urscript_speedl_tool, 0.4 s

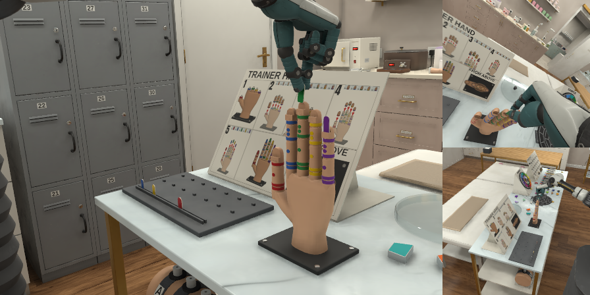R 118 58 614, 4 99 10, 90 -8 43, 0, tips 16 40 125, 18 52 126, 7 45 62, -10 43 56, -22 42 51. Base. Camera 331, -1 24 97, 100 5 0

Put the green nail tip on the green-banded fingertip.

speedl(in_tool([0.000, 0.008, 0.016, 0.01, 0.00, -0.01]), a=5)
rq_move(255)
set_thumb([0.000, 0.000, 0.000])
set_index([0.000, 0.000, 0.000])
set_middle([0.000, 0.000, 0.000])
set_ring([0.000, 0.000, 0.000])
set_little([0.000, 0.000, 0.000])
set_base([0.000, 0.000, 0.000])
